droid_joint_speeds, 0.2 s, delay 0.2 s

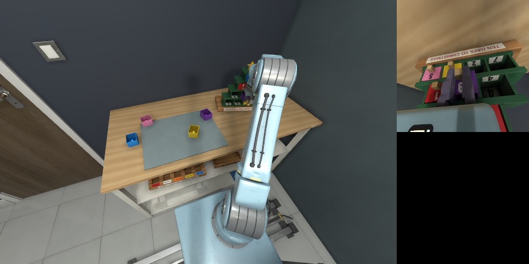R joints 33 40 -1 78 -10 59 -37, 590 -348 129, 20 -6 -98, 28 96 -1, 14. Torso joints 440. Base. Camera 14 159 626, 63 -21 -75, -32 -95 0

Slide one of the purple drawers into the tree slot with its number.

[0.00, 0.01, 0.00, -0.01, 0.00, 0.01, 0.00, 0.60, 0.000, 0.000, 0.000, 0.00]
